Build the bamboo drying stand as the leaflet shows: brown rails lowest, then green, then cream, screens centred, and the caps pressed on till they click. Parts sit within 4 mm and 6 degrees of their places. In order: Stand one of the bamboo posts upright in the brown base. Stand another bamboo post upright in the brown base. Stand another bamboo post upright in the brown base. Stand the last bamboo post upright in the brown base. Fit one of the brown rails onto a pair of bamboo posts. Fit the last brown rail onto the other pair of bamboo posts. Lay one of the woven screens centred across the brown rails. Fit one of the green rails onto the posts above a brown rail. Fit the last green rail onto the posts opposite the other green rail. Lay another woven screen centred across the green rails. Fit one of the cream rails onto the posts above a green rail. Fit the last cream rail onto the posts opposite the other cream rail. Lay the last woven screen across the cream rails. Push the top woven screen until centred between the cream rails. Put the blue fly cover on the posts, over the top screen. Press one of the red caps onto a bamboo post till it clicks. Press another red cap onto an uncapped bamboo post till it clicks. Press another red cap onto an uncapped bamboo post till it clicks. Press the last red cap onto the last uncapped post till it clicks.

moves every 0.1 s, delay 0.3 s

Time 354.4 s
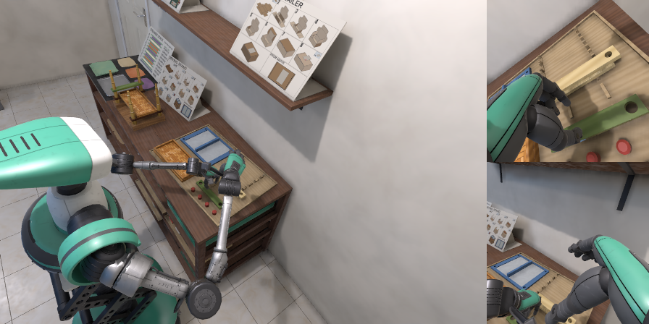C547 R509702433472577557547459578096t515488623i521606624m504606625r487607622l472604602e500710310 L497774465501600501430501429024t515480624i515426626m506457574r490460566l479461560e395743458

L496520497499504500500
L496532498500504501500e491505500
L497537498500503501500e493505498
L499532499
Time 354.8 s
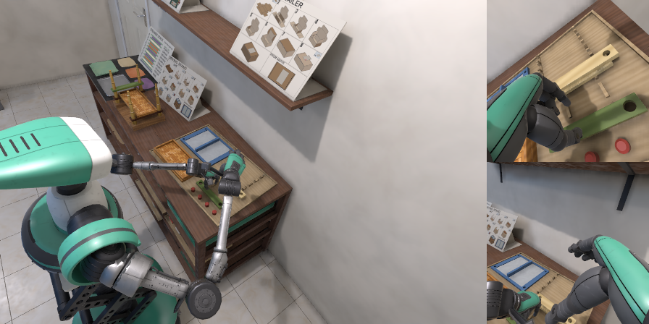C547 R509702433472577557547459578096t515488623i521606624m504606625r487607622l472604602e500710310 L497776465501600500429501430024t515480624i515426626m506457574r490460566l479461560e394743458

L499522500
L500511500
hold
hold
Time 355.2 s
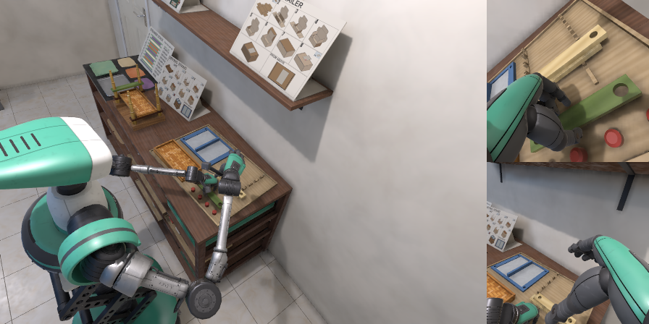C547 R509702433472577557547459578096t515488623i521606624m504606625r487607622l472604602e500710310 L496790464499600500426499433024t515480624i515426626m506457574r490460566l479461560e392745457

Lt500498500i500504500
Lt500495500i500506500
hold
Lt500495500i500506500
Lt500497499i500505499
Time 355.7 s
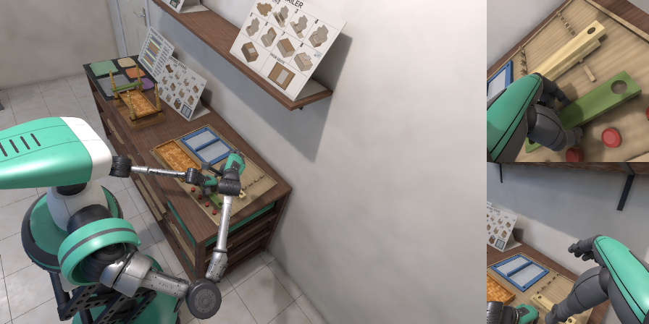C547 R509702433472577557547459578096t515488623i521606624m504606625r487607622l472604602e500710310 L496792464500600500426500433024t515480624i515427626m506457574r490460566l479461560e391746456

Lt500492498i501509497m500500498r500500498l500500498
Lt501487497i502514496m500500497r500500497l501500497
Lm500500497
Lt501486497m500500497r500500497l501499497
Lm500500497r500500497
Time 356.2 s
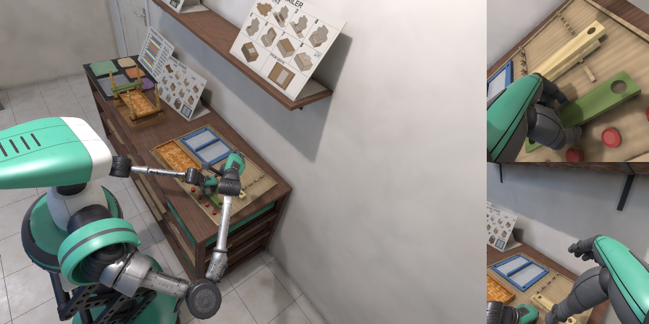C547 R509702433472577557547459578096t515488623i521606624m504606625r487607622l472604602e500710310 L496792464500600500426500433020t515478624i515431626m506457573r490460565l478461559e391746456

Lm500500497l500500498
Lm500500497r500500497l500500498
hold
L500498500m500500497r500499497l500499498
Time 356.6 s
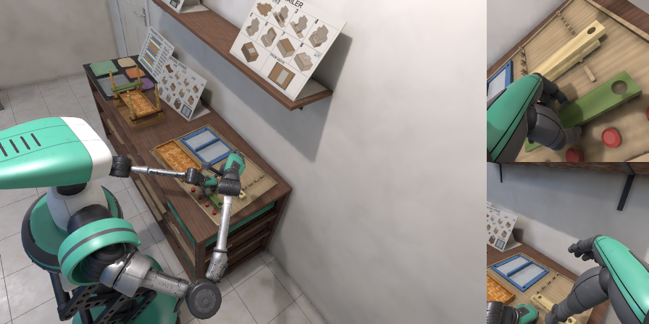C547 R509702433472577557547459578096t515488623i521606624m504606625r487607622l472604602e500710310 L496792464500600500426500433019t515478624i516432625m507457569r490460561l479460555e391746456

L500490500
L499479500
L498464500500501500500m500499498r500499498l500499498
L497452501500503500500
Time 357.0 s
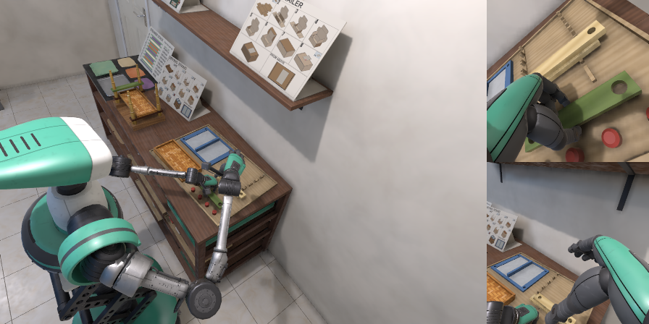C547 R509702433472577557547459578096t515488623i521606624m504606625r487607622l472604602e500710310 L496792464500600500426500433019t515477624i516432625m507456567r490460559l479460554e391746456

L494445503500507500500
L490443505500511500500m500499499r499498499e496484521
L487443506500514500500
L487443506500515500500
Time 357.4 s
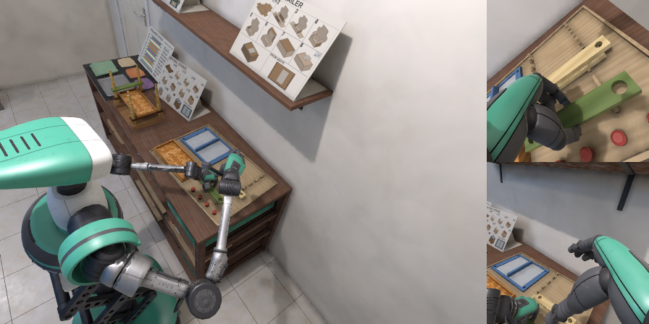C547 R509702433471577557547459578096t515488623i521606624m504606625r487607622l472604602e500710310 L495779464500600500425500434019t515477624i516432625m507456563r490458556l478459551e392744459

L486444506500516501500
L486444506500516501500
L484446507500518501500
L483450508500519500500
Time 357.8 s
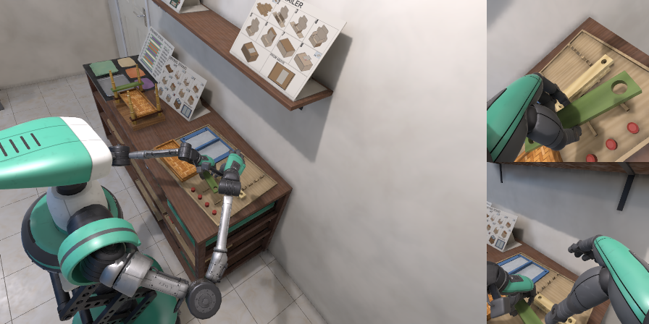C547 R509702433471577557547459578096t515488623i521606624m504606625r487607622l472604602e500710310 L491756466501600500415501448019t515477624i516432625m507455563r490457555l478458551e390737467

L482458509500520500500
L482467509499521500500
L482476509499521501500
L483484508500520501500
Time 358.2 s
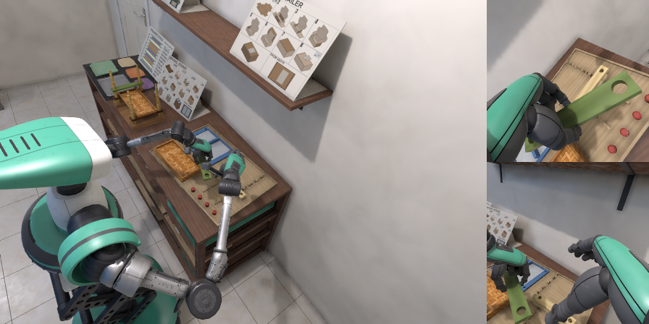C547 R509702433471577557547459578096t515488623i521606624m504606625r487607622l472604602e500710310 L485734469500600500405500470019t515477624i516432625m507455563r490457555l478458551e389730474

L483491508500519500500
L483496508499520500500
L483498509499520500500
L483499509500520500500
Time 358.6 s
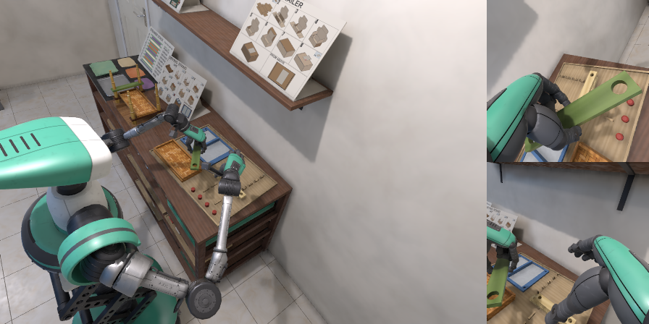C547 R509702433471577557547459578096t515488623i521606624m504606625r487607622l472604602e500710310 L477724472500600500400500498019t515477624i516432625m507455563r490457555l478458551e385725478

L483500509500520500500
L483500509500520501500
L483499509500519501500
L484499508500518500500
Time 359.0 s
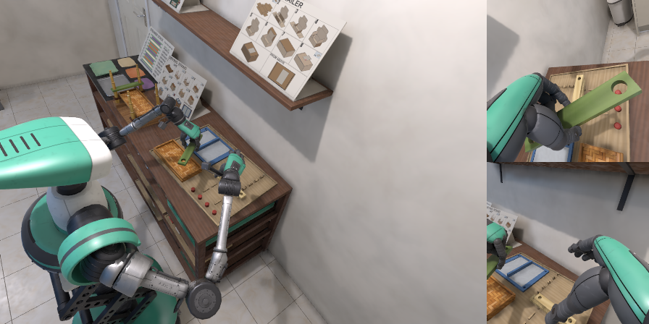C547 R509702433472577557547459578096t515488623i521606624m504606625r487607622l472604602e500710310 L470723475500600500404500527019t515477624i516432625m507455563r490457555l478458551e380724479

L487500506500515500500
L490500504499511500500
L495499502499506500500
L498500501500502501500
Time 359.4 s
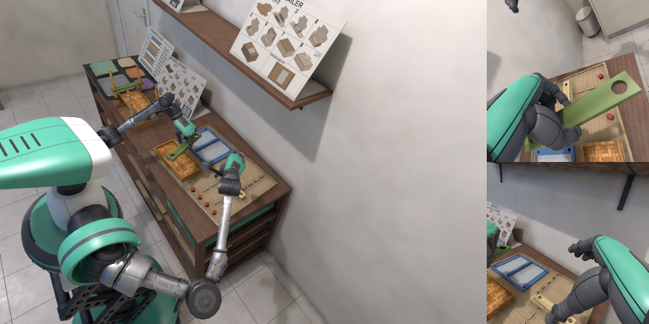C547 R509702433472577557547459578096t515488623i521606624m504606625r487607622l472604602e500710310 L464723478499600500413499549019t515477624i516432625m507455563r490457555l478458551e378723481

hold
hold
hold
B500502500
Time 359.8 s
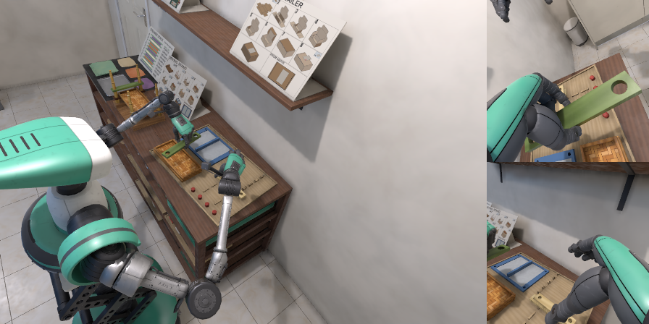C547 R509702433472577557547459578096t515488623i521606624m504606625r487607622l472604602e500710310 L461723480499600499420500561019t515477624i516432625m507455563r490457555l478458551e377723481

B499506499
B498511498
B498516497
B498521496
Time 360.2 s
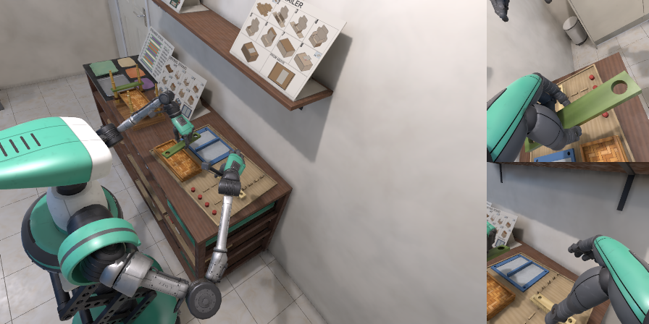C547 R509702433471577557547459578096t515488623i521606624m504606625r487607622l472604602e499710310 L461723480499600500420499561019t515477624i516432625m507455563r490457555l478458551e377722481

B497525495
B496530495
B496534494
Lt502487497i501512497 B495538493
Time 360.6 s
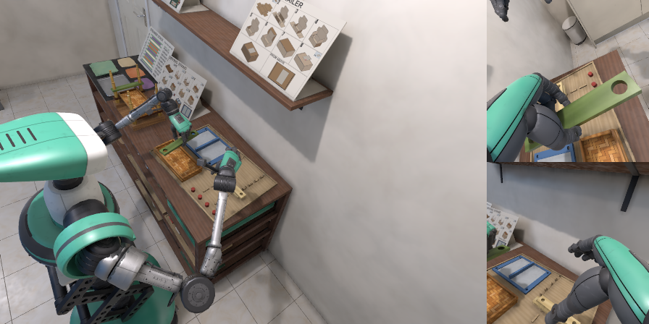C547 R504702437472577558548459578096t515488623i521606624m504606625r487607622l472604602e495710314 L457723485499600500421499561019t515477624i516432625m507455563r490457555l478458551e374722486

B495541492
B494545492
B494549491
B493552491
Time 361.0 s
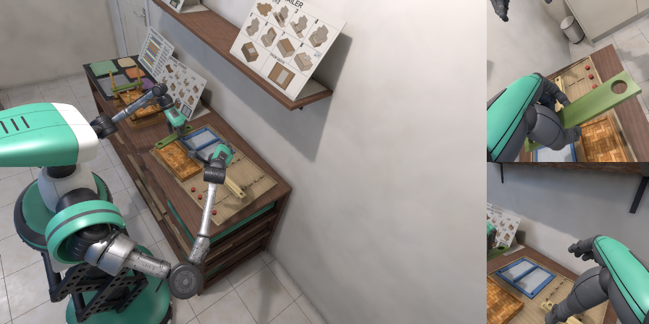C547 R496702446473577558550459577096t515488623i521606624m504606625r487607622l472604602e485710322 L449723494499600500422499563019t516477624i515431625m507455563r490457555l478458551e367722496

B494554490
B493556490
B493559490
B492561489
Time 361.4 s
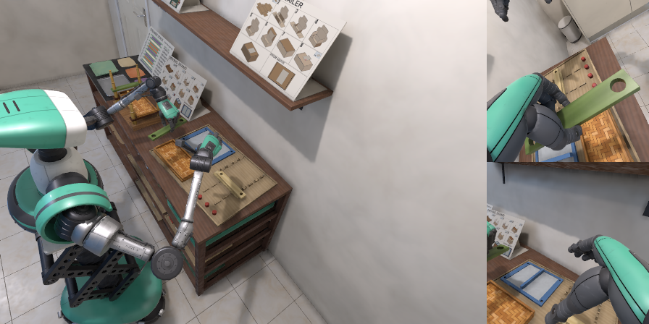C547 R484702459475577559552459575096t515488623i521606624m504606625r487607622l472604602e470710334 L438723508499600500424499565019t516477624i515431625m507455563r490457555l478458551e357722511

B493562489
B492562489
B492563489
B492564488
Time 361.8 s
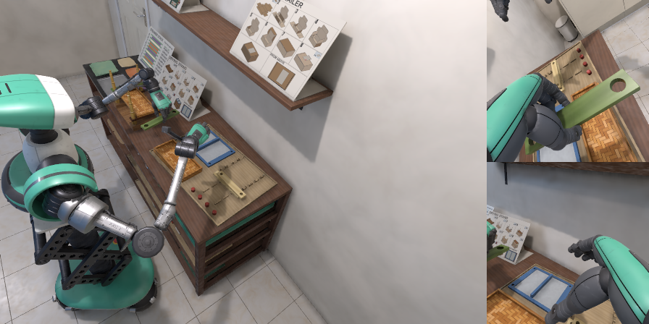C547 R470702474476577560554459574096t515488623i521606624m504606625r487607622l472604602e453710350 L426723525499600500426499567019t516477624i515431625m507455563r490457555l478458551e345722530

B493564488
Lt500487497 B493562489
B493561489
B492561489
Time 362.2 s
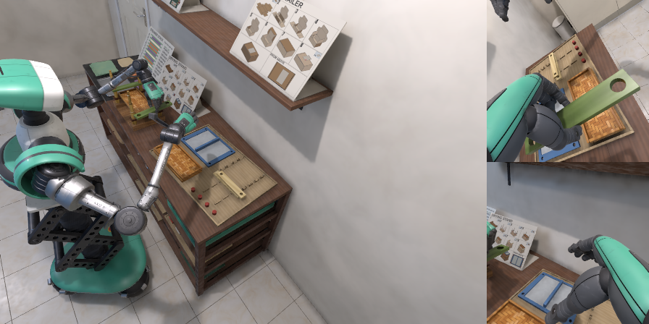C547 R456702491478577560556459572096t515488623i521606624m504606625r487607622l472604602e435710367 L414723543499600500428499569019t516477624i515431625m507455563r490457555l478458551e333722551

B492559489
B493557490
B494555490
B494552491
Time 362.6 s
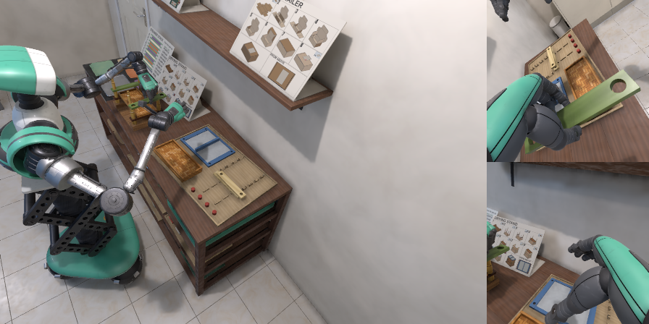C547 R443702508480577561559459570096t515488623i521606624m504606625r487607622l472604602e417710385 L402723561499600500430499572019t516477624i515431625m507455563r490457555l478458551e321722572

B494549491
B494546492
B495542492
B495538493
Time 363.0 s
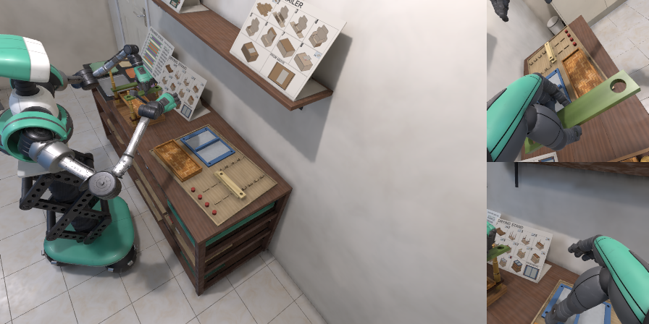C547 R433702522482577561560459569096t515488623i521606624m504606625r487607622l472604602e403710401 L393723576499600500432500573019t516477624i515431625m507455563r490457555l478458551e312722591

B495535494
B496531495
B497526496
Lt499487497 B497521496
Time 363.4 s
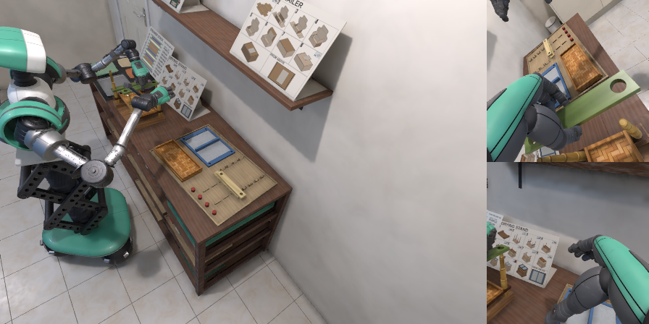C547 R423702535483577562562459567096t515488623i521606624m504606625r487607622l472604602e391710414 L385723590499600500434500575019t516477624i515431625m507455563r490457555l478458551e305722606

B498517497
B499512498
B499507499
hold
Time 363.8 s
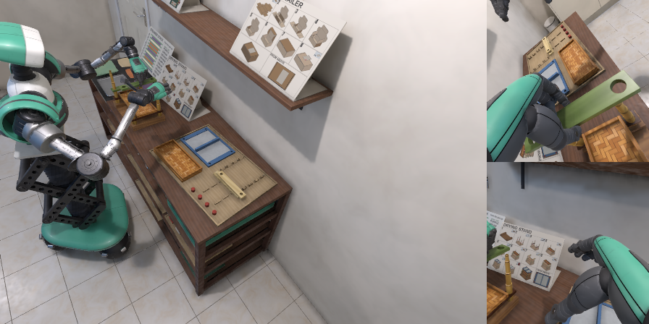C547 R418702542484577562563459567096t515488623i521606624m504606625r487607622l472604602e384710423 L381723598499600500435500576019t515477624i515431625m507455563r490457555l478458551e300722615

hold
hold
hold
hold
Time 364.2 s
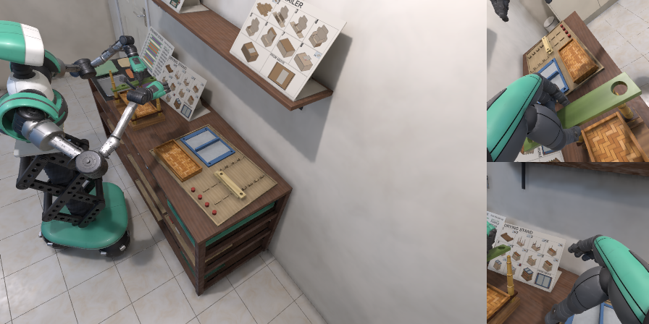C547 R417702544484577562563459566096t515488623i521606624m504606625r487607622l472604602e382710425 L380723600499600500435500576019t514477624i515431625m507455563r490457555l478458551e299722618

L507505500499499501500
L514511499
L513518499t502487497
L507523499
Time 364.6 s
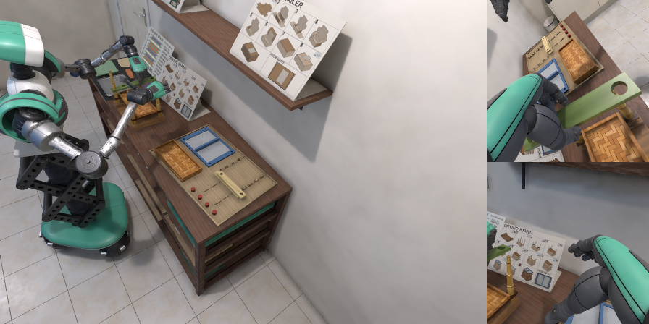C547 R417702544484577562563459566096t515488623i521606624m504606625r487607622l472604602e382710425 L380723600499600500435499576019t514477624i515431625m507455563r490457555l478458551e299722618

L502532500500499500500
L500538500
L499539500
L500536500
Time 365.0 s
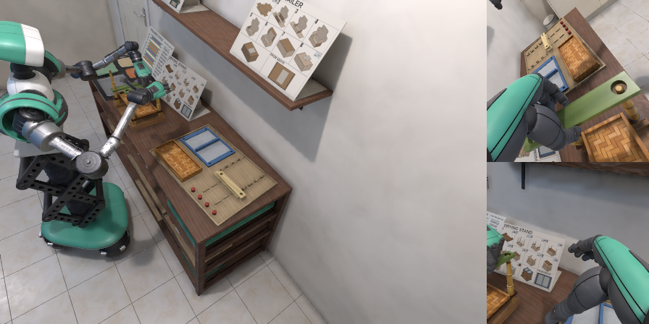C547 R418702544484577562563459566096t515488623i521606624m504606625r487607622l472604602e382710425 L385731599498600499434499575019t515477624i515431625m507455563r490457555l478458551e301724617

L501532500
L501530500
L500530500
L500530500
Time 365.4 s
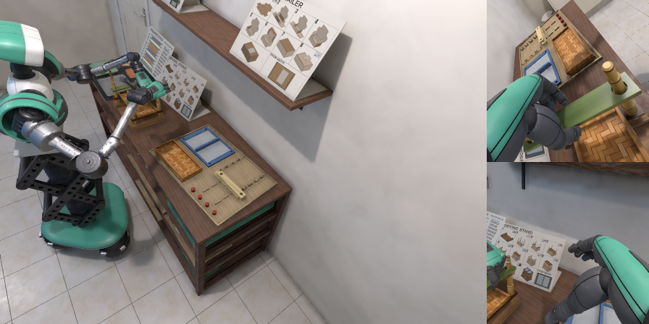C547 R417702544484577562563459566096t515488623i521606624m504606625r487607622l472604602e382710425 L385747600497600499434499575019t515477624i515431625m507455563r490457555l478458551e296730615

L500524500
L500518500
L500509500
hold
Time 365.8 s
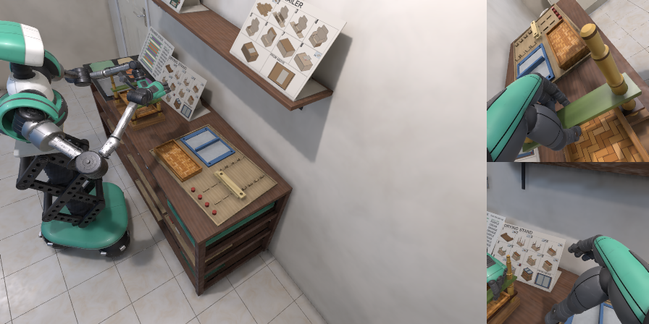C547 R417702544484577562563459566096t515488623i521606624m504606625r487607622l472604602e382710425 L385760599497600499434499575019t515477624i515431625m507455563r490457555l478458551e293734613

hold
Lt501490498i502509498
Lt500497500i500503500
Lt500501500i500499500
Lt500501500
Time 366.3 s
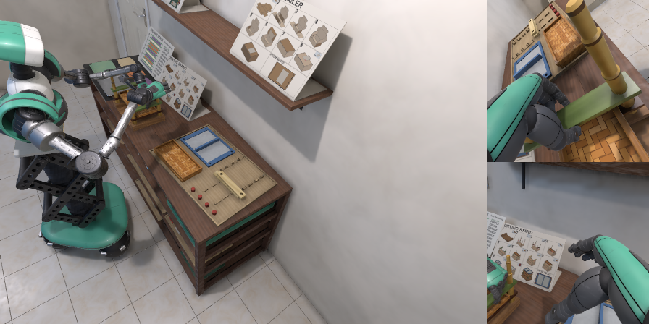C547 R417702544484577562563459566096t515488623i521606624m504606625r487607622l472604602e382710425 L385763599498600499434499575019t515477624i515431625m507455563r490457555l478458551e292735612

L500500500t500502500i500498500
Lt500502500i500498500
Lt500503500i500497500
Lt500502500i500497500m500500501r500501501l500500501
Lm500501505r500502504l500501504
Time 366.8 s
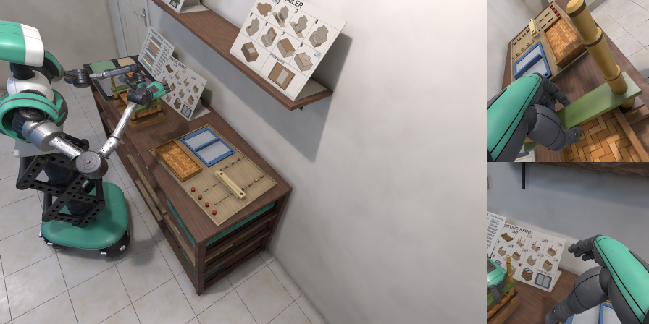C547 R417702544484577562563459566096t515488623i521606624m504606625r487607622l472604602e382710425 L385763599498600499434499575022t515479624i515429625m507455563r490457555l478458551e292735612

Li500498500m500502507l500501503
L500498500m500502508r500502506l501502505
L500490500m500500506r500501504l500500503
L499479500m500500504l500500503
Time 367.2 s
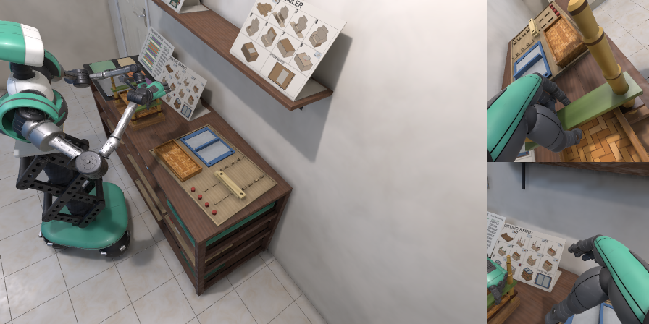C547 R417702544484577562563459566096t515488623i521606624m504606625r487607622l472604602e382710425 L385763599498600499434499575026t515481624i515426625m507455564r490458557l478459552e292735612

L499465500m500500503r500500502l500500502
L499454500r500500502
L499447500r500500502l501500501
L499446500r500500502l501500501
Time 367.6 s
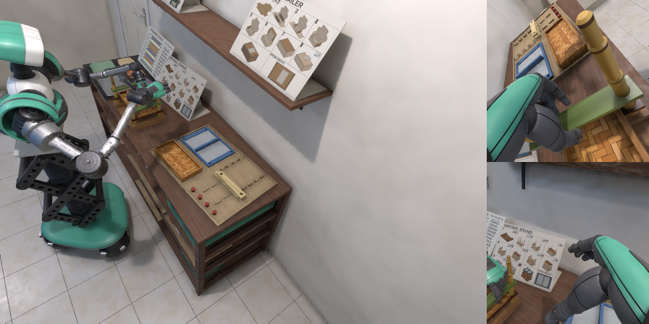C547 R417702544484577562563459566096t515488623i521606624m504606625r487607622l472604602e382710425 L385759599498600499434499575026t515482624i515425625m507456572r490459562l478460557e292734613

L500446500
L500449500
L500459500r500500501l500501501
L499472500
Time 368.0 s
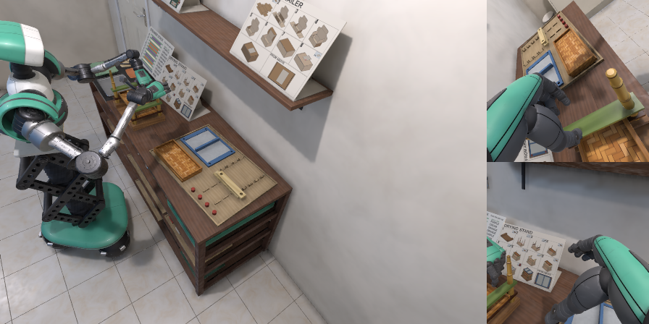C547 R417702544484577562563459566096t515488623i521606624m504606625r487607622l472604602e382710425 L385739600498600499434499575026t515482624i515425625m507457574r490460565l478460558e297728616

L499486500
L500494500
L500499500
hold
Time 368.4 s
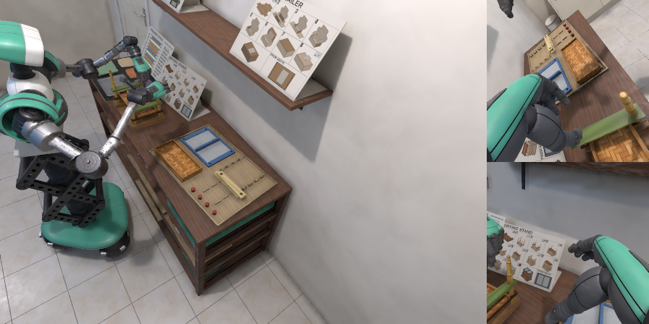C547 R417702544484577562563459566096t515488623i521606624m504606625r487607622l472604602e382710425 L385723599498600499434499575026t515482624i515425625m507457574r490460566l478461559e303721617

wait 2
B500499501
B500494503
B500487507
B501479512
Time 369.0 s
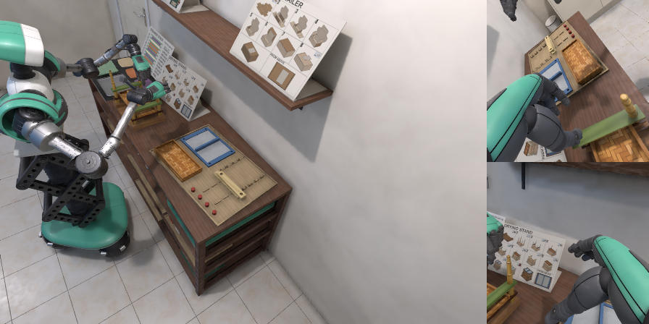C547 R417702544484577562563459566096t515488623i521606624m504606625r487607622l472604602e382710425 L385720599498600499434499575026t515482624i515425625m507457574r490460566l478461560e304720617

B501472516
B501466519
B501460522
B502454526
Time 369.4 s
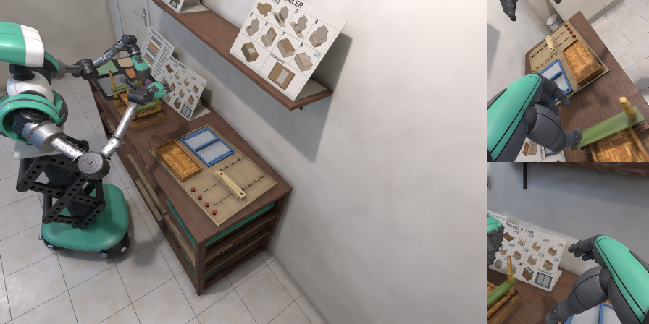C547 R418702543484577562562459567096t515488623i521606624m504606625r487607622l472604602e386710423 L384721598498600498433500574026t515482624i515425625m507457574r490460566l478461560e304720613

B503449529
B503444531
B503440533
B503437535
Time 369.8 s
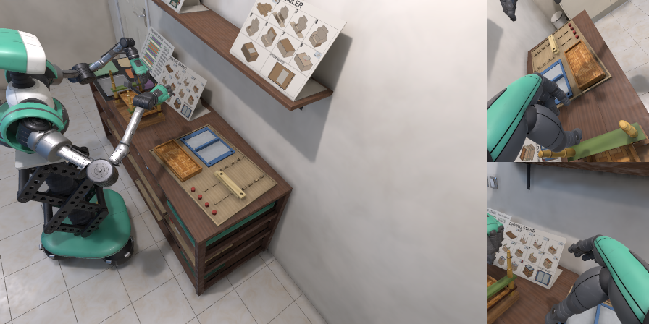C547 R423702536479577560557459571096t515488623i521606624m504606625r487607622l472604602e398710414 L385720589498600498428500569026t515482624i515425625m507457574r490460566l478461560e304720599

B504435536
B504434537
B504433538
B503433538
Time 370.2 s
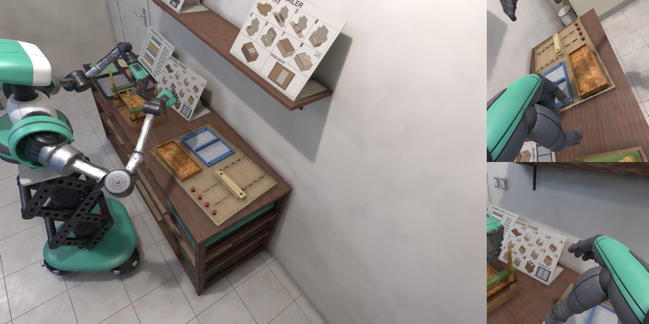C547 R430702526474577558550459576096t515488623i521606624m504606625r487607622l472604602e417710404 L389720575498600498422499562026t515482624i515425625m507457574r490460566l478461560e306720579

B503433537
B503435536
B504438535
B503442533
